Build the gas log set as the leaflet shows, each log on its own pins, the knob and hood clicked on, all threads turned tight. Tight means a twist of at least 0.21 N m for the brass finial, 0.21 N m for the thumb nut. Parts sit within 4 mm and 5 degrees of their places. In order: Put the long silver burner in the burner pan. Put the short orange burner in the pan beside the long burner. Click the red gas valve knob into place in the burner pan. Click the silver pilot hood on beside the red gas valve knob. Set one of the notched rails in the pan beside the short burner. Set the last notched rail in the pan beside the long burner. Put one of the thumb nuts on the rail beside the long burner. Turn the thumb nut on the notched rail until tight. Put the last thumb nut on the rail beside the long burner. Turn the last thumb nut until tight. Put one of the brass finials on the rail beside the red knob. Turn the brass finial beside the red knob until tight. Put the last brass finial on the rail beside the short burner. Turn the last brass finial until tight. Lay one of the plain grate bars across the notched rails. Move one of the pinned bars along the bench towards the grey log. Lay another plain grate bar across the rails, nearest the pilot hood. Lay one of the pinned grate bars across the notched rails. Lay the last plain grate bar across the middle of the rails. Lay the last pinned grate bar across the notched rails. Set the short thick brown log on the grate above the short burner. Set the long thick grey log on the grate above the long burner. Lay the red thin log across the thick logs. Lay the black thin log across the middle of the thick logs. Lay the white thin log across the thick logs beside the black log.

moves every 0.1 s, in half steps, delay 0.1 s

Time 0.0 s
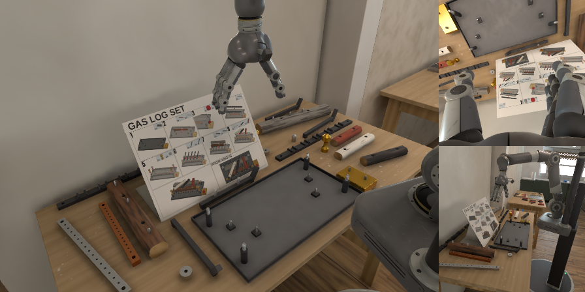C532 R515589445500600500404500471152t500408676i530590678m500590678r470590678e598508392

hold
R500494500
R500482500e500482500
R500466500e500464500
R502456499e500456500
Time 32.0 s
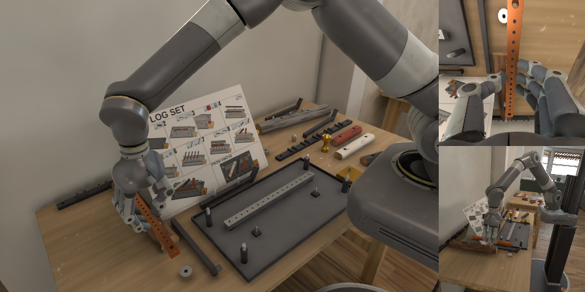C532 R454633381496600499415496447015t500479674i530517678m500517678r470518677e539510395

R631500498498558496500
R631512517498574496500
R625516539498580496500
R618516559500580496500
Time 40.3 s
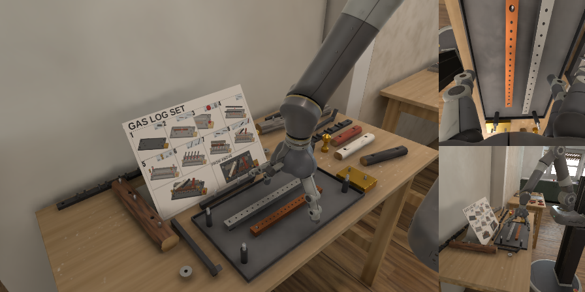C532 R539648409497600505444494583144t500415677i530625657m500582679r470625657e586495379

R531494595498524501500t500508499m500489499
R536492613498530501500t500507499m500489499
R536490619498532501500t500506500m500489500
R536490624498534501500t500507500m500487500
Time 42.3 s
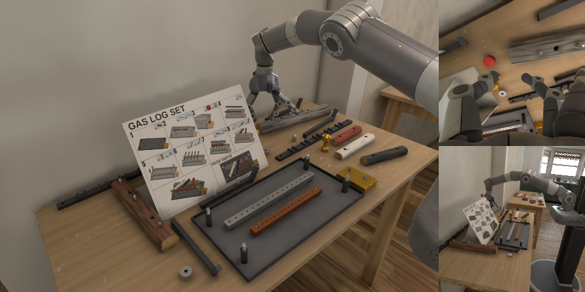C532 R532642515500600500599500513046t500461676i530624657m500530678r470625657e567548426

R443518476501532502500t500504500i500501499m500503500r500499500
R468516485501516502500r500503497
R487506495m500512503r500505496
hold
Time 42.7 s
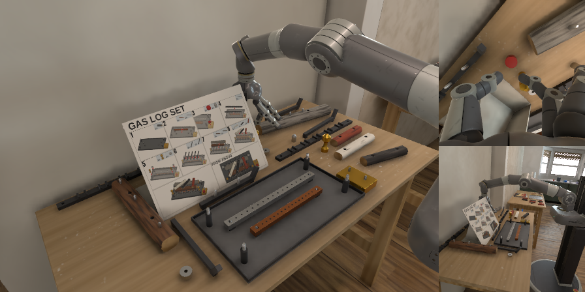C532 R517646509500600500599500484039t500467675i530623658m500530677r470620661e560555423

R502500499500500500500r500504496
Rr500502498
hold
R500502504
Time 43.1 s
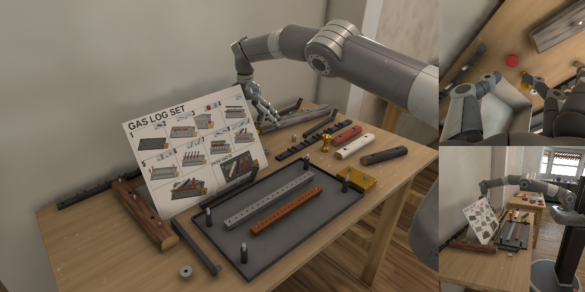C532 R517646509500600500599500484043t500466676i530625657m500532678r470624657e560554423

R504508514
R506514519500502500500
R504514520
R504510514
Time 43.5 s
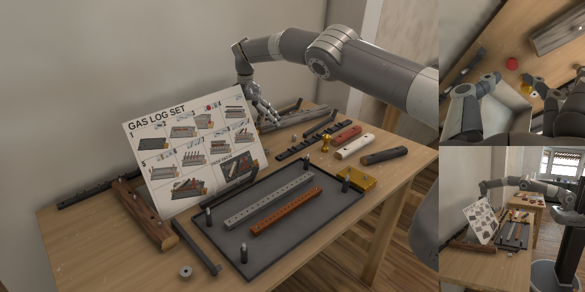C532 R518648512500600500599500484043t500466676i530625657m500532678r470624657e562560427

R500504506
R501502502
hold
hold
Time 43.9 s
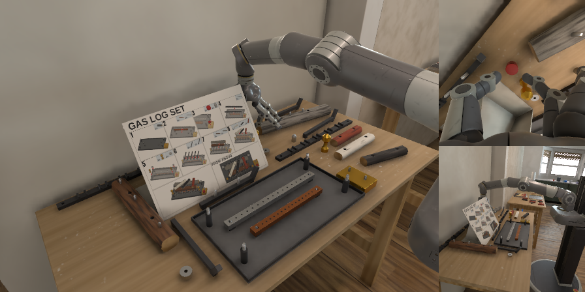C532 R518649514500600500599500483043t500466676i530625657m500532678r470624657e562561427

R500498500
hold
R498498501
hold
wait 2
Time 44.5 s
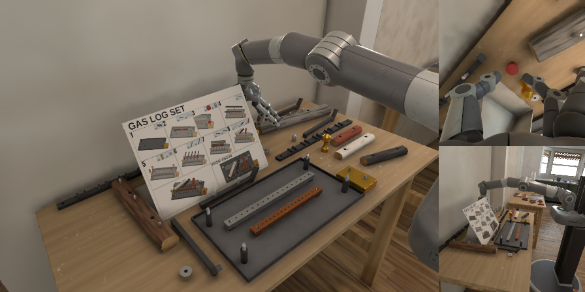C532 R518649514500600500599500483043t500466676i530625657m500532678r470624657e563561428

R503514501
R503528501
R502532499
R500526500
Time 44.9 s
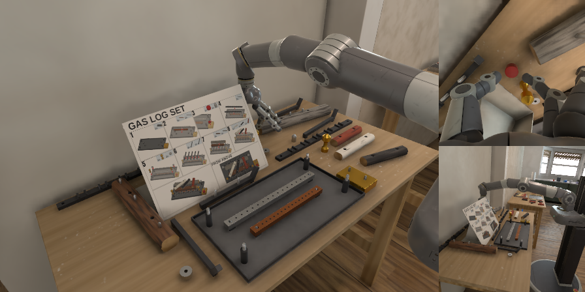C532 R518653514500600500599500483043t500466676i530625657m500532678r470624657e562564428

R500524500
R500524500
R500518500
R500508500t500504500m500496500
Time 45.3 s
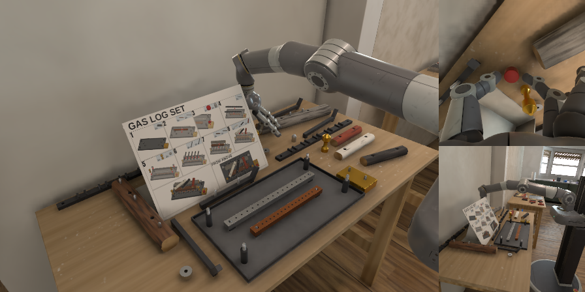C532 R518658514500600500599500483043t500466676i530625657m500532678r470624657e562566429

R500504500t500505500
Rt500505500m500495500
Rt500505500m500496500
Rt500505500m500496500
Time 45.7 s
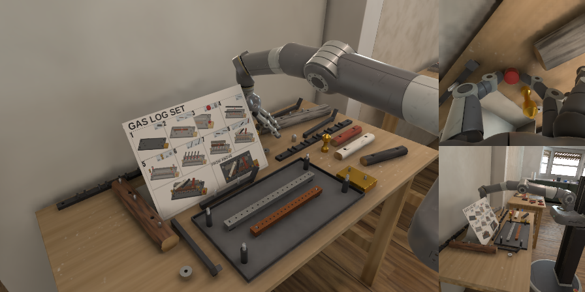C532 R518659514500600500599500483033t500471676i530625657m500527678r470624657e562567429

R502500499t500505500m500496500
Rt500501499m500498499
R500500500t500504498i500497503m500492497r500496503
Rt500508497i500494505m500486495r500493506
R500496500t500509497i500493506m500486495r500493506
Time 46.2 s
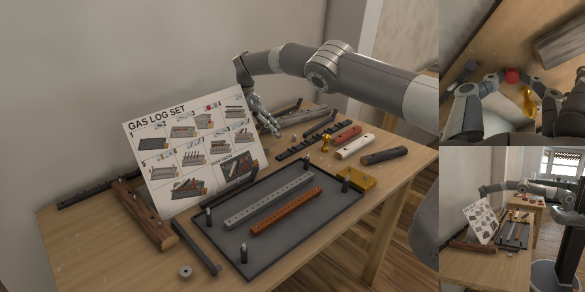C532 R518659514500600500599500483030t500473676i530623658m500526677r470622659e562567429

R506480500i500492506m500487496r500492506
R514458496t500509497i500492506r500492506
R526428494i500492506r500492506
R539410490i500492505r500492505
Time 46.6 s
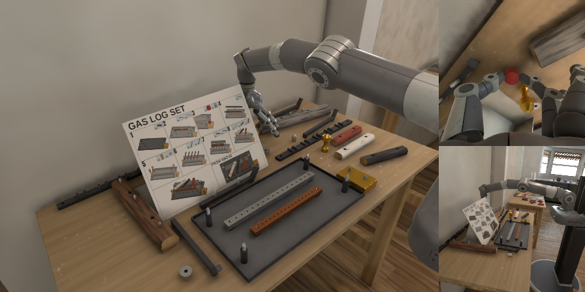C532 R520652513500600500599500483028t500473675i530614665m500525677r470613666e562557426

R556422483499498498500i500492505r500492505
R572448475499496498500i500492505r500492505
R585474460i500492505r500492505
R594492450499498498500i500492504r500494503
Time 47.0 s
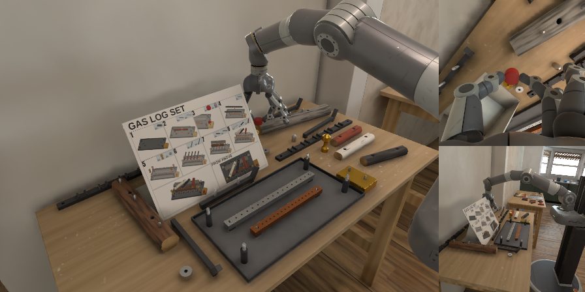C532 R534638509500600501599500485028t500473675i530605671m500525677r470604672e566536418

R596498439499496498500i500493504r500497501
R598500427499496498500i500494503r500498500
R597500416r500497501
R594500409499498498500r500496502
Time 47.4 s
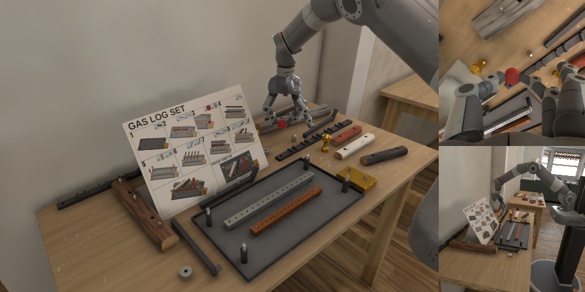C532 R556638494500600501599500488028t500473675i530596676m500525677r470598675e573517408

R590502404497496499500
R589504401497496499500e550436453
R585508396e552442453
R581512393499498498500
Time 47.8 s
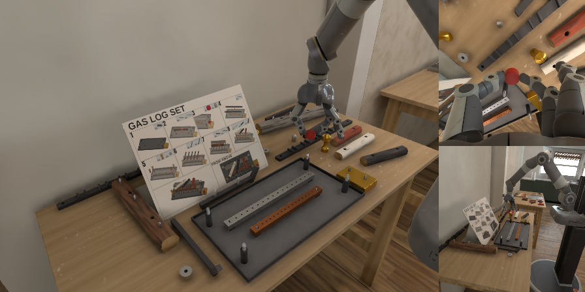C532 R576638473499600501600501490028t500473675i530595676m500525677r470595676e584502397

R577512392
R574512391497498497500
R569516394497498497500
R560518399497498499500
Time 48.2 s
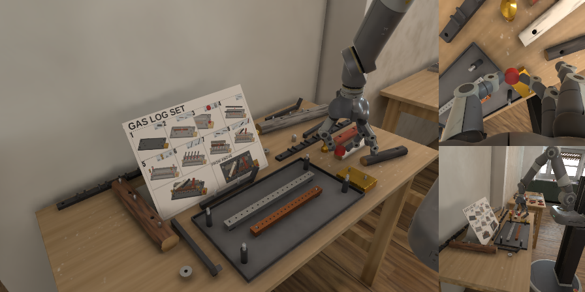C532 R593641448500600501600500492028t500473675i530595676m500525677r470595676e595493386

R547520420
R531520448499498498500
R515514474
R505506491
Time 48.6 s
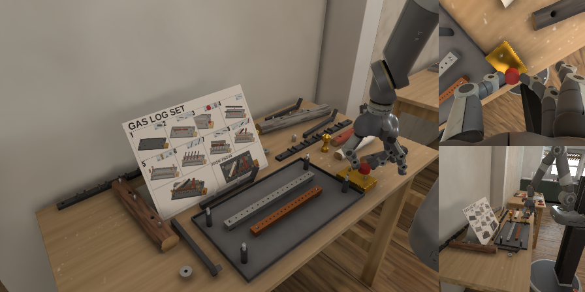C532 R602645433500600501600500494028t500473675i530595676m500525677r470595676e600491383

hold
hold
hold
hold
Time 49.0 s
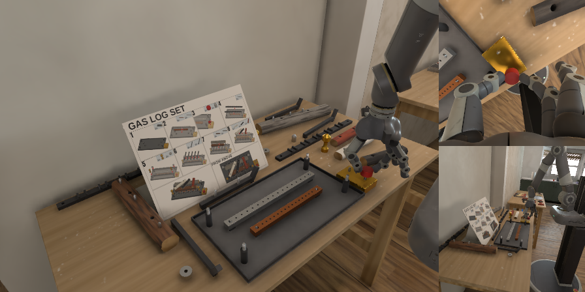C532 R602646433500600501600500494028t500473675i530595676m500525677r470595676e600491383

hold
R500502500
hold
hold
hold
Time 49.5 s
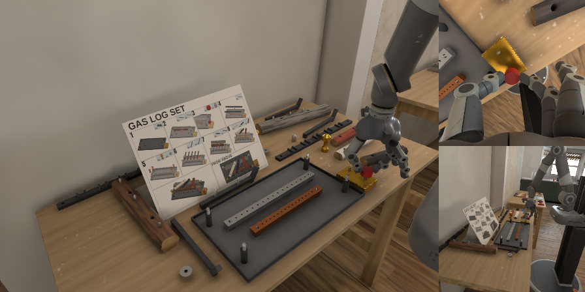C532 R602646433500600500600500494028t500473675i530595676m500525677r470595676e600491383

R503502501498500501500
R504504505497500503500
R505506507498502505500
R504508505497500503500
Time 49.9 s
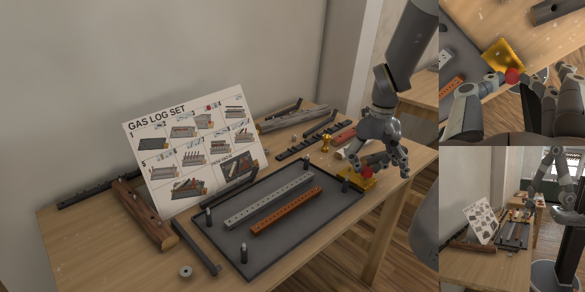C532 R603647433498600499600502493028t500473675i530595676m500525677r470595676e600492386

R501510502
R500512500
R500510500
R500510500
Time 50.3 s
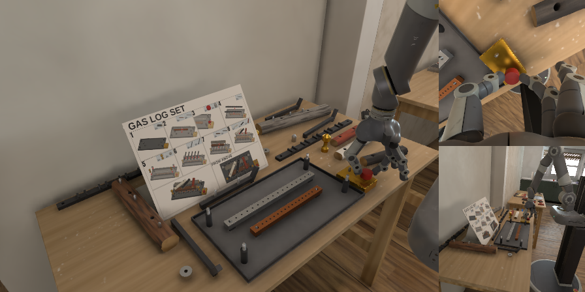C532 R603649434498600498600502494028t500473675i530595676m500525677r470595676e599493389

R500510500
R500508500
hold
hold
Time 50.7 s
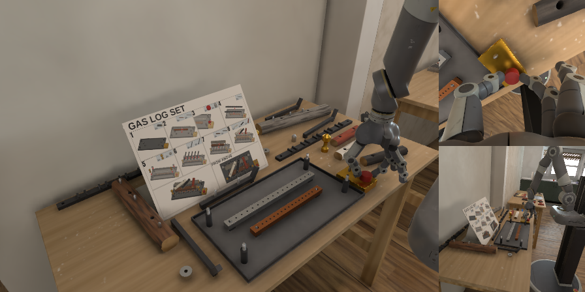C532 R603651434498600498600502494028t500473675i530595676m500525677r470595676e599494390

hold
R500500500t500519494i500504498m500473490r500505498
R500506500t500532485i500505497m500455476r500506497
R501510497t500539480i500503498m500446466r500503498
R501512497i500499500m500446466r500499500
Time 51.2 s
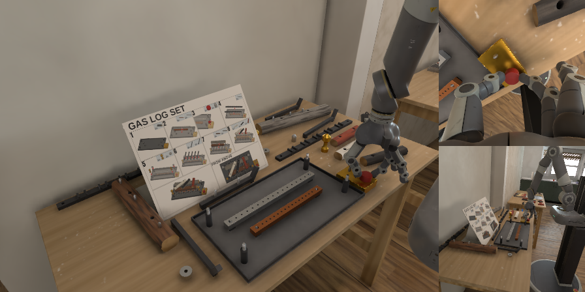C532 R603652434498600498600502494026t500475675i530599674m500524677r470599675e599494391

R502518495t500538480i500497502m500445466r500497501
R502522495r500497501
R504522494i500497501r500497501
R504522494
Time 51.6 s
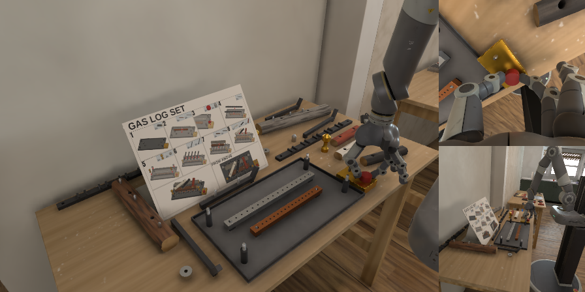C532 R603652434497600499600502494025t500475674i530596676m500524676r470596675e599494392

hold
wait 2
R503508497
R502498499
R502496499
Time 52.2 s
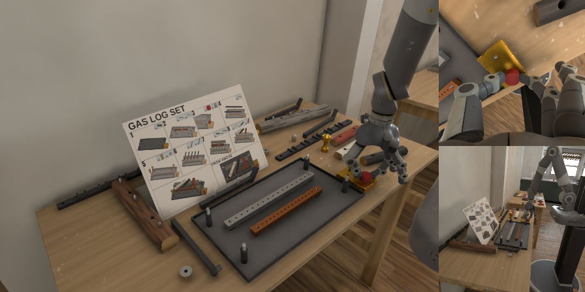C532 R603652434498600498600502494025t500475674i530594676m500524676r470595676e598494391

R502498499
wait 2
R502498499t500520492m500469487
Rt500499500m500499500
R502496499t500499500m500501500
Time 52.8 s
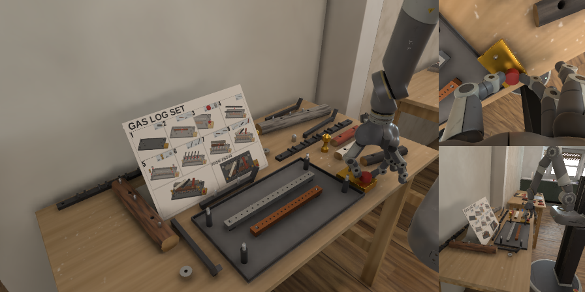C532 R603652434498600498600502494026t500475674i530594676m500524677r470595676e598494391

Rt500498500m500502500
Rt500499500m500502500
R500500500i500502499r500502499
R500498500
R500480500
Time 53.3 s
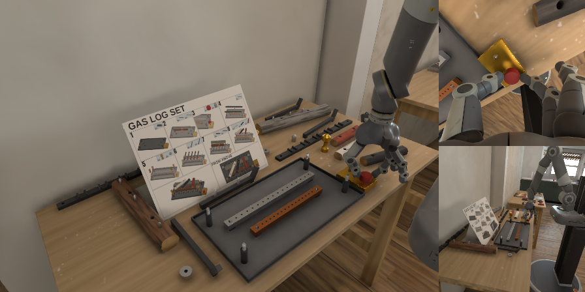C532 R603651434498600498600502494032t500471675i530595675m500527677r470596675e599494391

R496462506
R484458528500492500500t500498500i500511495m500502500r500511495
R468462559500484500500t500502501i500529482m500498501r500528482
R452472589500476500500t500502500i500525484m500495499r500525484
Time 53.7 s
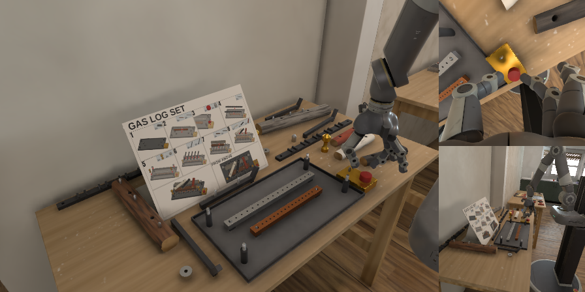C532 R599642440498600498600502499034t500471675i530608670m500528677r470608670e599492386

R441482609502470499500t500515496i500511492m500476492r500511492
R437486615502470499500t500503500i500505495m500495499r500505495
R435486616502470499500t500514495i500498501m500481493r500498501
R438488617502468499500t500495503i500505496m500512505r500505496
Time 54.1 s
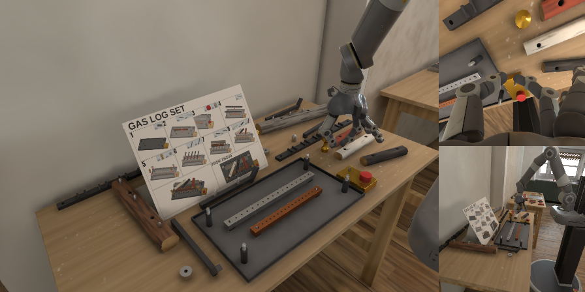C532 R586638465499600498597501522011t500479674i530621659m500514674r470621659e590500397

R438492617503468501500t500494502m500511504
R437506615503470501500r500503498
R439522610503472501500
R446540600503474501500
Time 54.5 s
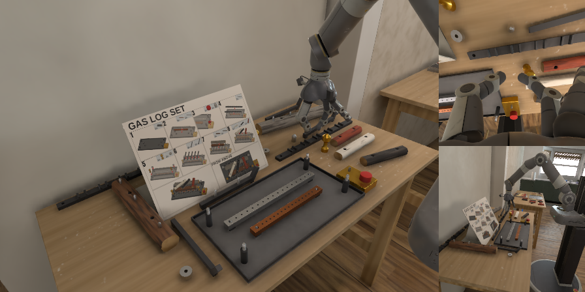C532 R572640491500600499589500545026t500474675i530625656m500524678r470625657e583513412

R453548586503478501500
R467540561504484500500
R479526539504490500500
R492510518
